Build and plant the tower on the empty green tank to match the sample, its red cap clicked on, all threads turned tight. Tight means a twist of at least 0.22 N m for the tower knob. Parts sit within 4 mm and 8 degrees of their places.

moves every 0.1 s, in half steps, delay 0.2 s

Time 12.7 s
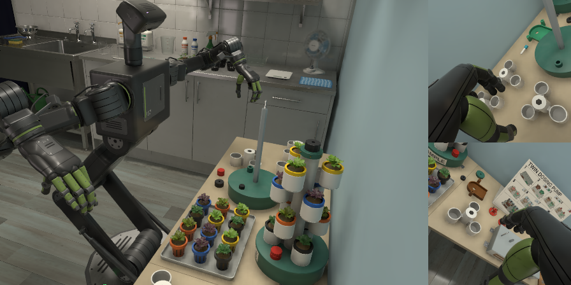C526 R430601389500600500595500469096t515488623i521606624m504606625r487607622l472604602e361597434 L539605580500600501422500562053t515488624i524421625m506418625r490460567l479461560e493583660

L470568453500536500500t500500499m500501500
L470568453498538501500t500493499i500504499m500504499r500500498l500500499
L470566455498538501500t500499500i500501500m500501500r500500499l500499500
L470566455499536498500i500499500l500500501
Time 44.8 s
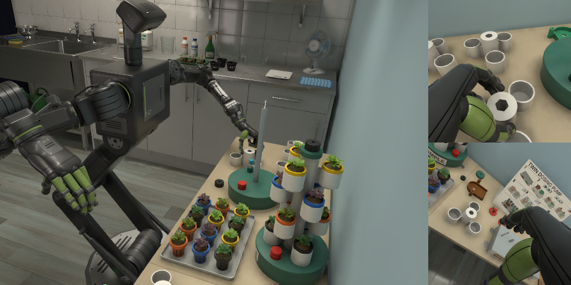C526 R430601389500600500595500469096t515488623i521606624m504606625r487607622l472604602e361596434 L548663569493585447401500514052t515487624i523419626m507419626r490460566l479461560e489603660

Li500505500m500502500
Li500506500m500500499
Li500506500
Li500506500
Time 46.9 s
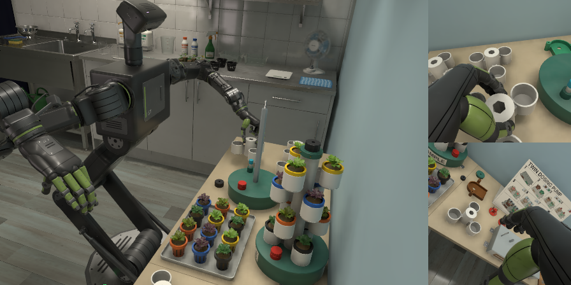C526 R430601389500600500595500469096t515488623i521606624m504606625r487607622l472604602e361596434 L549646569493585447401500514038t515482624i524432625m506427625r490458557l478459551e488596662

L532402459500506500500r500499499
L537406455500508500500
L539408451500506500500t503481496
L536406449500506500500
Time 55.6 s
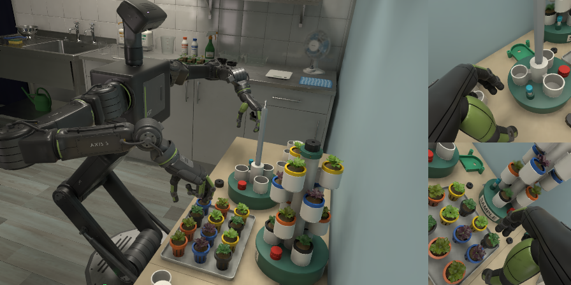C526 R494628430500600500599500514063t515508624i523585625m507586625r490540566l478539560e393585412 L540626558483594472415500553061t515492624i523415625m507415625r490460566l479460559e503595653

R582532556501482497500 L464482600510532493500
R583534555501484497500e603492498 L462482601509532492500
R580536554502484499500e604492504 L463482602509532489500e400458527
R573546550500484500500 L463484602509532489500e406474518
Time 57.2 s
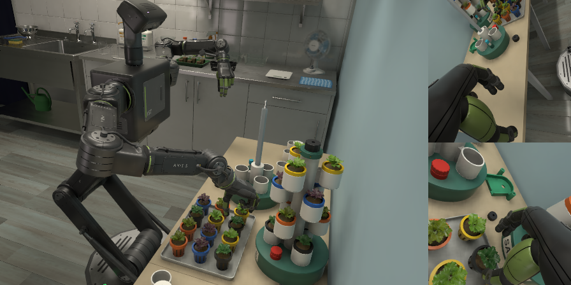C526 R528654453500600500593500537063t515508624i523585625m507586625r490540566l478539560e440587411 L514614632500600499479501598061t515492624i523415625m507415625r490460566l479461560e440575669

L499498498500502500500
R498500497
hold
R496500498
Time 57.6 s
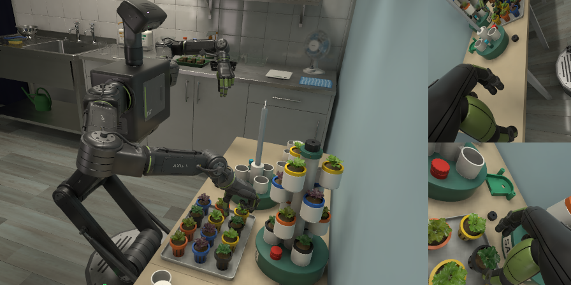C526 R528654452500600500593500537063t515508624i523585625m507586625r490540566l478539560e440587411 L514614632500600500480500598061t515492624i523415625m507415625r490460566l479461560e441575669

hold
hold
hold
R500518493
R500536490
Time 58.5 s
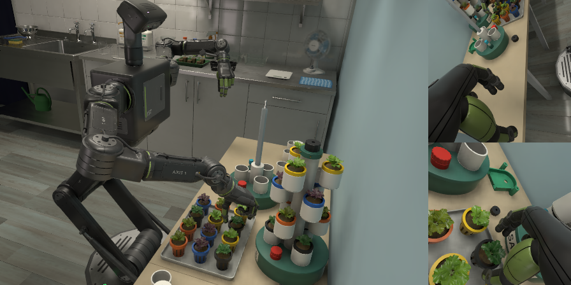C526 R528660451500600500593500537063t515508624i523585625m507586625r490540566l478539560e440589411 L514614632500600500480500598061t515492624i523415625m507415625r490460566l479461560e441575669

R497516499
R499504498
hold
hold
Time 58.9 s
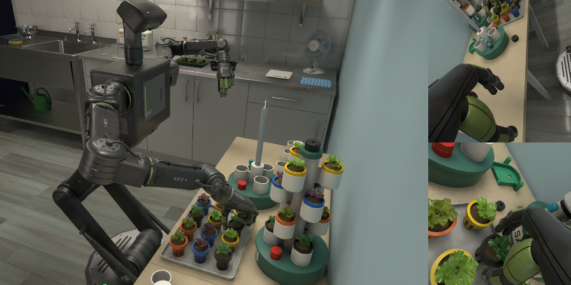C526 R528666450500600500593500537063t515508624i523585625m507586625r490540566l478539560e441591411 L514615632500600500480500598061t515492624i523415625m507415625r490460566l479461560e441575669

Rt500505500i500495500m500495500
hold
Rt500505500i500495500m500495500
Rt500504500i500495500m500495500
Rt500504500i500495500m500495500
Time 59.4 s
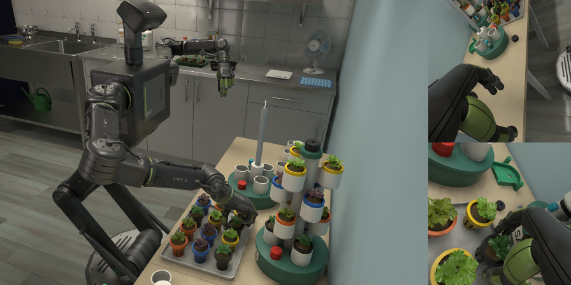C526 R528666450500600500593500537056t515511624i523582625m507583625r490540566l478539560e441592411 L514614632500600500480500598061t515492624i523415625m507415625r490460566l479461560e441575669

Rt500504500i500495500m500495500
Rt500499500i500501500m500495500
Rt500502500i500499500m500499500
Rt500508499i500497499m500498499r500501498l501500498
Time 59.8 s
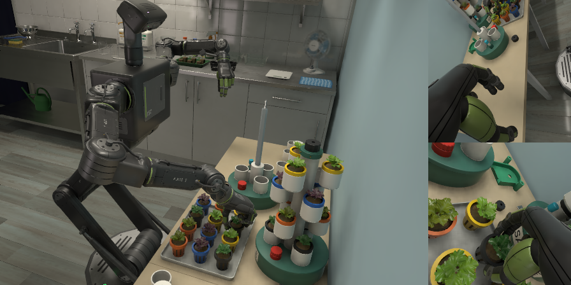C526 R528666450500600500593500537048t515514625i524577626m507577626r490540566l478539560e441592411 L514614632500600500480500598061t515492624i523415625m507415625r490460566l479461560e441575669

Rt501513498i500494499m499496498r500500497
Rr500500497l501500497
Rt501512499i499493500m500494499r500500497
Rr500500497l501500497
Ri499493499r500500497
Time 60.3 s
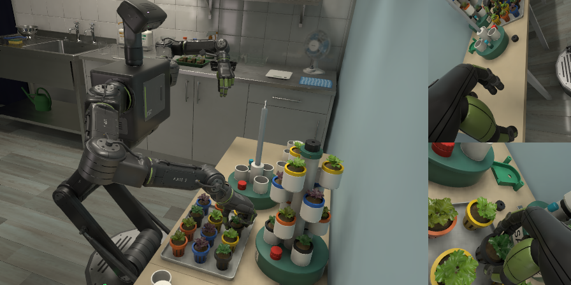C526 R528666450500600500593500537046t515515624i524577625m506577625r490540564l479539558e441592411 L514614632500600500480500598061t515492624i523415625m507415625r490460566l479461560e441575669

Rr500500497l500500498
Rr500501497l500500498
R500494500
R501470504r500501498l500501498
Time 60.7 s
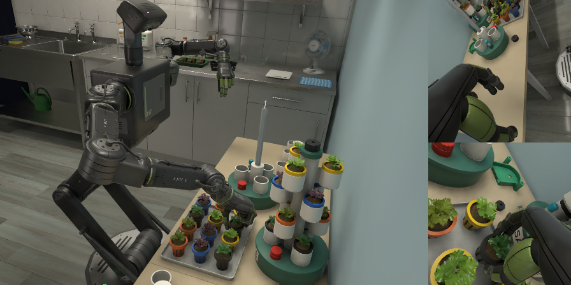C526 R528666450500600500593500537046t515515625i523576625m507576625r490540560l479540555e441592411 L514614632500600500480500598061t515492624i523415625m507415625r490460566l479461560e441575669

R502442511
R505414514500502500500
R507402517500504500500t500513498r499501499l500501499e501462497
R521412541501514502500e527460508
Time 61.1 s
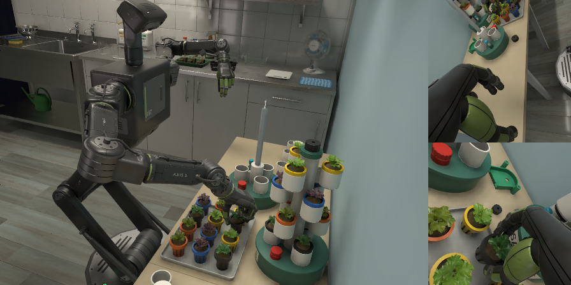C526 R528660452500600500593500537046t515515625i523576625m507576625r490541557l479540552e441590411 L514614632500600500480500598061t515492624i523415625m507415625r490460566l479461560e441575669

R537434572501524502500
R546454589501528502500t501512498r500502499l500501499
R550464594502530499500
R551468596502532499500
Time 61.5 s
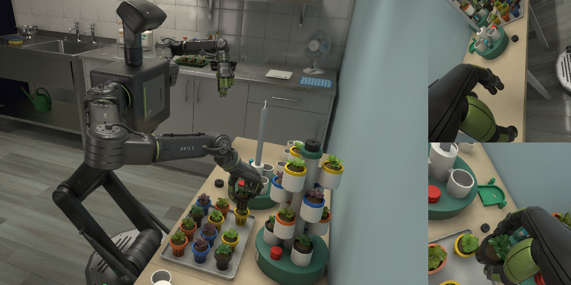C526 R533642461500600500596500527046t515515624i523576625m507576625r490542557l478541552e447582413 L514614632500600500480500598061t515492624i523415625m507415625r490460566l479461560e441575669

R550470594501534502500e599480568
R550470594501534502500e597476579 L497498499
R546478592502532499500e585478582
R535506568502524499500
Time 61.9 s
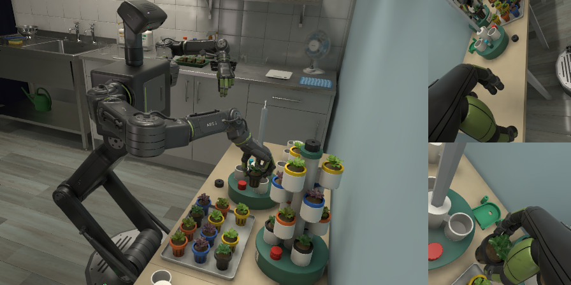C526 R544635482499600500600501504046t515515624i523576625m507576625r490543556l478542551e467579424 L514615632500600500480500598061t515492624i523415625m507415625r490460566l479461560e441575669

R518532541500514500500
R507526517500506500500
hold
hold
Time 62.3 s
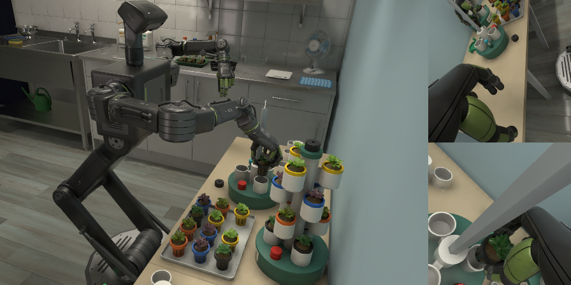C526 R552636497500600500599500486046t515515624i523576625m507576625r490543556l478542551e482578439 L514615633500600500480500598061t515492624i523415625m507415625r490460566l479461560e441576669

hold
hold
hold
hold
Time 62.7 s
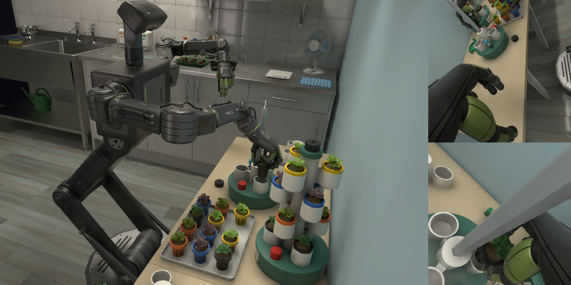C526 R553637498500600500599500485046t515515624i523576625m507576625r490543556l478542551e482578439 L514615632500600500480500598061t515492624i523415625m507415625r490460566l479461560e441576669

hold
hold
R495510493499500498500
R492524488498500497500
R492530491
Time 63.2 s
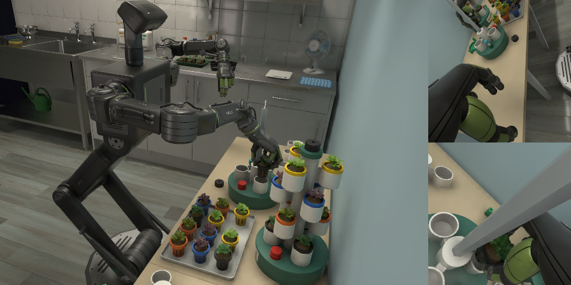C526 R553637498500600500599500485046t515515624i523576625m507576625r490543556l478542551e482579439 L514615632500600500480500598061t515492624i523415625m507415625r490460566l479461560e441576669

R495528496
R499528498
R500530500
R500528500
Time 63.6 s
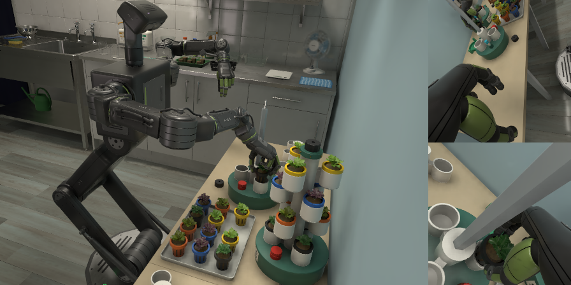C526 R552644496501600499599499485046t515515624i523576625m507576625r490543556l478542551e482582438 L514615632500600500480500598061t515492624i523415625m507415625r490460566l479461560e441576669

R499526498
R499514498
hold
hold
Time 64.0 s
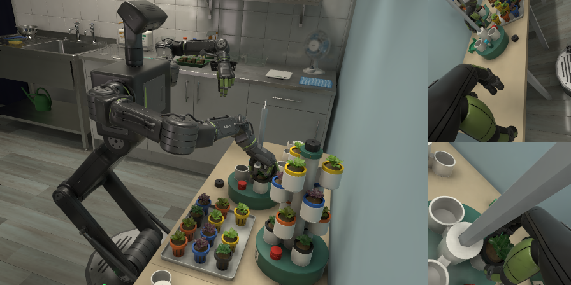C526 R552650496501600499599499485046t515515624i523576625m507576625r490543556l478542551e482586439 L514615632500600500480500598061t515492624i523415625m507415625r490460566l479461560e441576669

Rt501509499i500495499m500496499
Rt500503500i500498500m500499500
Rt500499500i500501500m500501500
Rt500497500i500503500m500503500
Rt500495500i500505500m500505500
Rt500493500i500508500m500509500r500498503l501498503
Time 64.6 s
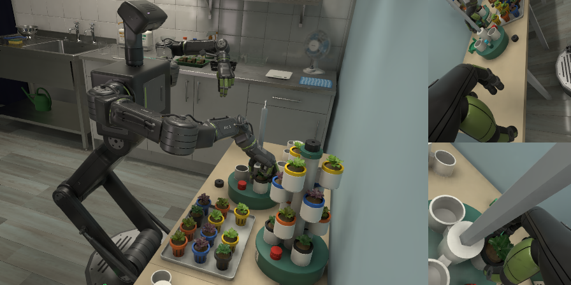C526 R552650496501600499599499485048t515514624i524577625m507577626r490543556l478542551e482586439 L514615632500600500480500598061t515492624i523415625m507415625r490460566l479461560e441576669

Rt500496500m500507500r500499503l501497504
R499500498r500498506l500499504
Rr500499503l500499502
Rl500500502
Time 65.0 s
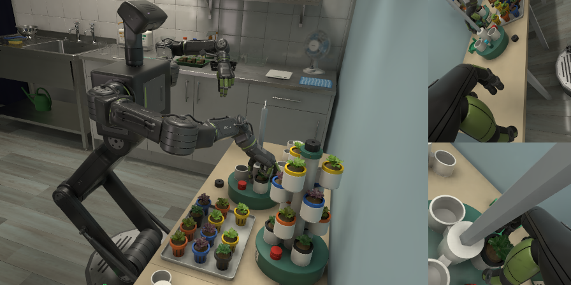C526 R552650496501600499599499485062t515508624i524585625m507585626r490542558l478540553e482586439 L514615632500600500480500598061t515492624i523415625m507415625r490460566l479461560e441576669

Rr500500502
Rl501500502
R497492499r500500502
R499470498r500500502l500500502e501478502
R498444494r500500502l500500502e497462499
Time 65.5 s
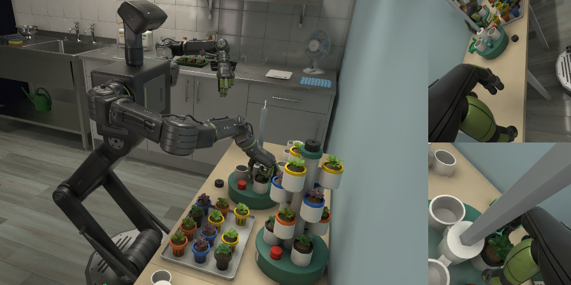C526 R552650496501600499599499485063t515508624i524586625m507586625r490541563l478540557e482587439 L514615632500600500480500598061t515492624i523415625m507415625r490460566l479461560e441576669

R493422483497498499500r500500502e487452487 Le498504501
R482418466496496501500
R473436439493490500500r500499501
R459484412489486502500
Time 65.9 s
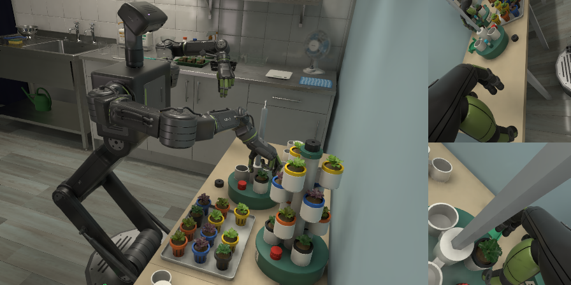C526 R551641495501600498599499486063t515508624i524586625m507586625r490541565l478539559e481580437 L514615633500600500480500598061t515492624i523415625m507415625r490460566l479461560e441576669

R457502401489484502500e426494434
R455510402488484501500e422496439
R455512405488484501500
R456512404488484501500
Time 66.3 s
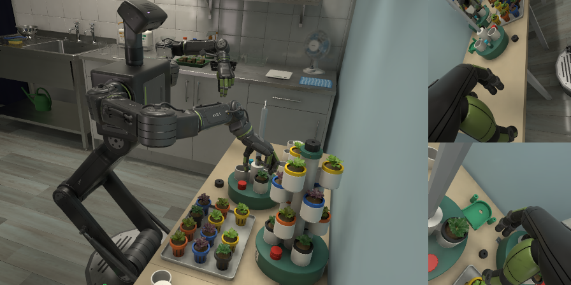C526 R544633478501600492600499495063t515508624i524586625m507586625r490540566l478540559e468575425 L514615632500600500480500598061t515492624i523415625m507415625r490460566l479461560e441576669

R455514402490484500500
R455516402489484498500
R455514402487484499500e414508469
R454514401487484499500e414504477
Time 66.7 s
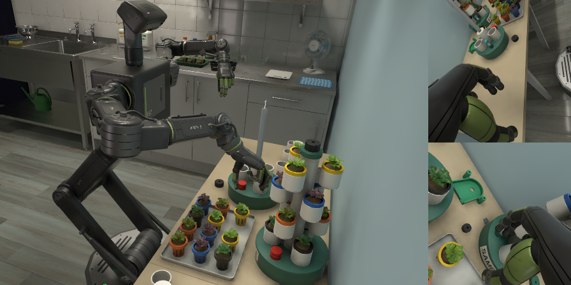C526 R534636457502599484600499507063t515508624i524586625m507586625r490540566l478540559e450578414 L514615633500600499480500598061t515492624i523415625m507415625r490460566l479461560e441576669

R457514401489484498500
R456518404489484498500
R458530410490486500500
R463546421490488500500
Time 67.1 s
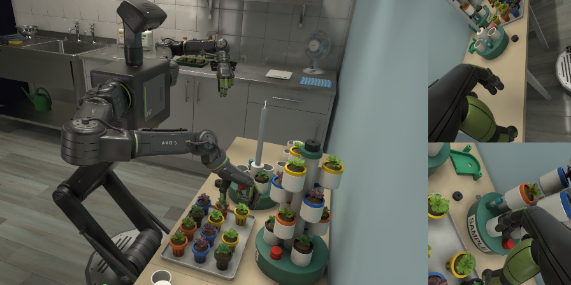C526 R524639436506597476598499520063t515508624i524586625m507586625r490540566l478540559e431580409 L514615632500600500480500598061t515492624i523415625m507415625r490460566l479461560e441575669

R478560450494492499500
R492564481497496499500
R501542497
hold
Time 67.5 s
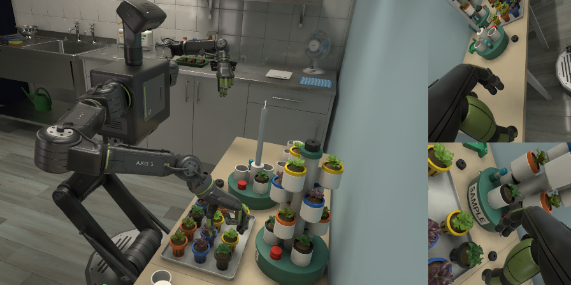C526 R517649419509595471596500529063t515508624i524586625m507586625r490540566l478540559e419584408 L514614632500600500480500598061t515492624i523415625m507415625r490460566l479461560e441575669

R500500500
hold
R499502498
R499518498
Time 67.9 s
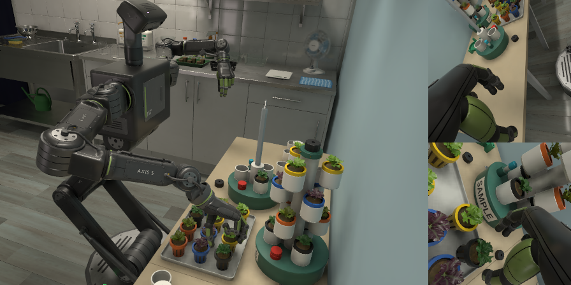C526 R517655419509595470596500529063t515508624i524586625m507586625r490540566l478540559e420585408 L514614632500600500480500598061t515492624i523415625m507415625r490460566l479461560e441575669

R498534497
R499536496
R499534498
R500530500
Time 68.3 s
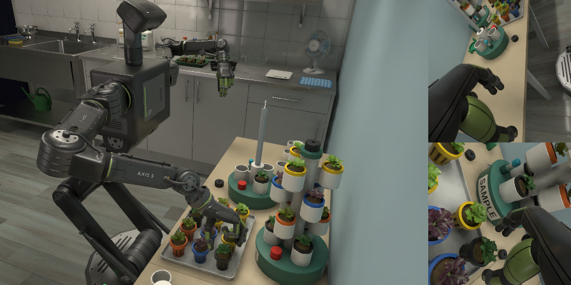C526 R517658419509595470596500529063t515508624i524586625m507586625r490540566l478540559e421586408 L514614632500600500480500598061t515492624i523415625m507415625r490460566l479461560e441575669

R500526500
R500516500
Re504494499
R499500498501500502500
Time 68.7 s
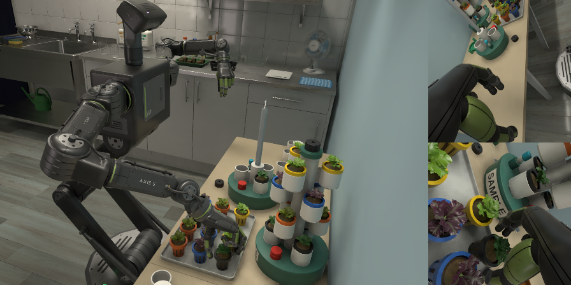C526 R517665418509595470596500529063t515508624i524586625m507586625r490540566l478540559e423588408 L514614632500600500480500598061t515492624i523415625m507415625r490460566l479461560e441575669

hold
hold
hold
hold
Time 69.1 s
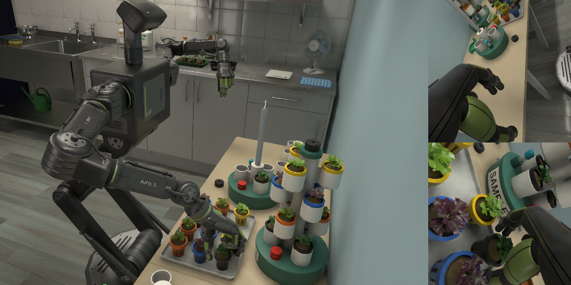C526 R516666418508595470596501529063t515508624i524586625m507586625r490540566l478540559e423587408 L514614632500600500480500598061t515492624i523415625m507415625r490460566l479461560e441575669

R503498501
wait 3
Rt500506500i500495500m500495500
hold
Ri500495500m500495500
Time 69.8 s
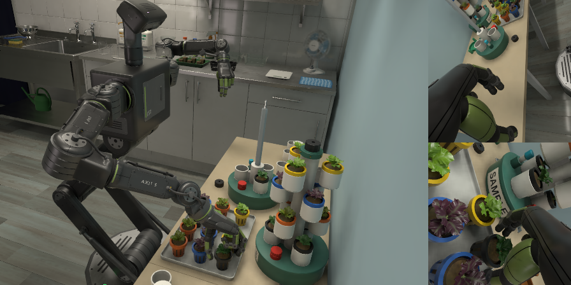C526 R517666418508595471596501529063t515508624i524586625m507586625r490540566l478540559e424587408 L514614632500600500480500598061t515492624i523415625m507415625r490460566l479461560e441575669

Rt500504500i500495500m500495500
Rt500504500i500495500m500495500
Rt500504500i500495500m500495500
Rt500499500i500501500m500495500
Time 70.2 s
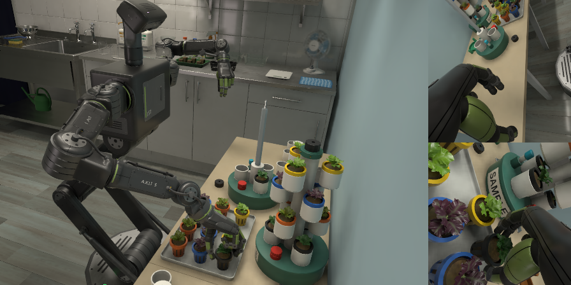C526 R517666418508595471596501529050t515514624i524579625m507579626r490540566l478540559e424587408 L514614632500600500480500598061t515492624i523415625m507415625r490460566l479461560e441575669

Rt500502500i500499500m500499500
Rt501508500i499497500m500498499r500500498l501500499
Rt501513498i499494499m500496498r500500497l501500497
Rr500500497
Rt501512498i500493499m500493498r500500497l501500498
Rt500512499r500500497l500500498
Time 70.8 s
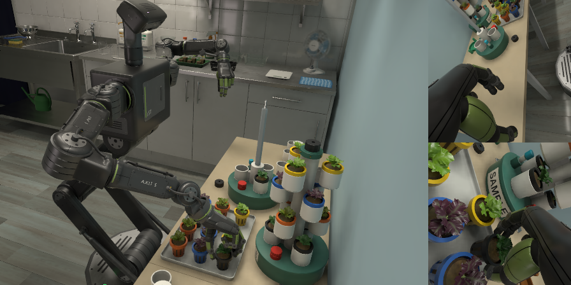C526 R517666418508595471596501529047t515515625i524577625m507577625r490540564l479540558e424587408 L514614632500600500480500598061t515492624i523415625m507415625r490460566l479461560e441575669

Rr500500497l500500498
Rm499494499r500500497l500500498
Rr500501497l500501498
R501486502
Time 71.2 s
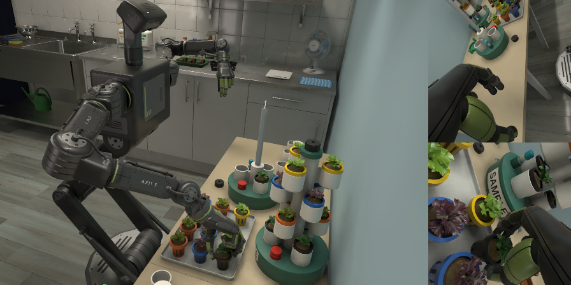C526 R517666418508595471596501529046t515515624i524577625m507576625r490540561l479540555e424587408 L514614632500600500480500598061t515492624i523415625m507415625r490460566l479461560e441575669

R502458503499500498500r500501498l500501498
R503430505
R502408511500498500500
R504410531500490500500r499501499l500501499
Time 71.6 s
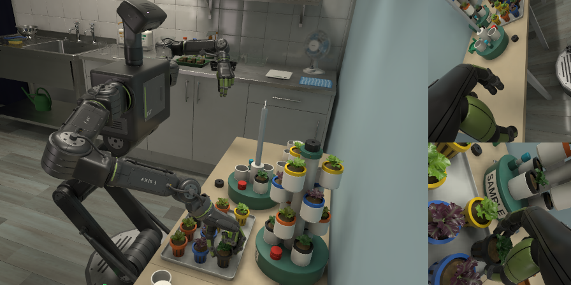C526 R517662419509595470596500529046t515515624i524577625m506576625r490541558l478541553e422586408 L514614632500600500480500598061t515492624i523415625m507415625r490460566l479461560e441575669

R511432563500480500500
R516456588500472500500
R518474601500468500500t501512498r500502499e544482504
R519482606500468500500
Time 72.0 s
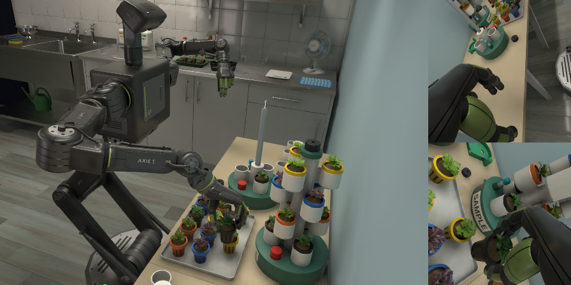C526 R518645427512595471593500536046t515515624i524577625m506576625r490541557l478542551e421583408 L514614632500600500480500598061t515492624i523415625m507415625r490460566l479461560e441575669

R518482604501468502500
R518482604503468501500
R518484604502468499500
R518484604502466499500e570484520
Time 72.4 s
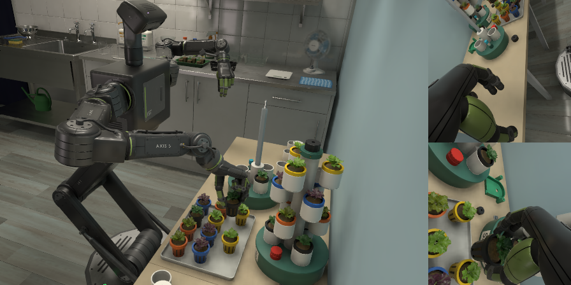C526 R523640449518595474582500558046t515515624i524577625m506576625r490543556l478542551e431579409 L514614632500600500480500598061t515492624i523415625m507415625r490460566l479461560e441576669

R518484604500466500500e573478525
R518482601500468500500
R517482602502468499500
R517482602502468499500
